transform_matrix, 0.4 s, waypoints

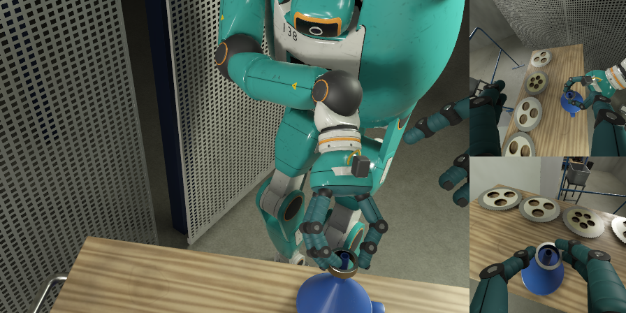R 473 286 902, 60 52 -61, 73 -66 15, 32, tips 0 -26 145, 12 19 145, -12 27 147. L 451 350 1110, 63 -43 -64, -74 -57 -35, 126, tips 0 75 145, 12 -74 147, -12 -74 147. Camera 903 449 1474, -57 -48 -66, -64 77 0
right matrix: 0.328 0.733 0.596 0.473 0.541 -0.663 0.517 0.286 0.774 0.153 -0.614 0.902; gripper: 0.032; thumb: 0.000 -0.026 0.145; index: 0.012 0.019 0.145; middle: -0.012 0.027 0.147
left matrix: 0.221 -0.742 0.633 0.451 -0.698 -0.574 -0.428 0.350 0.681 -0.347 -0.645 1.110; gripper: 0.126; thumb: 0.000 0.075 0.145; index: 0.012 -0.074 0.147; middle: -0.012 -0.074 0.147

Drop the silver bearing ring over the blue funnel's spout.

right matrix: 0.331 0.730 0.597 0.473 0.536 -0.666 0.518 0.287 0.776 0.149 -0.612 0.875; gripper: 0.018; thumb: 0.000 -0.019 0.143; middle: -0.012 0.019 0.145
left matrix: 0.221 -0.742 0.633 0.451 -0.698 -0.574 -0.428 0.349 0.681 -0.347 -0.645 1.111
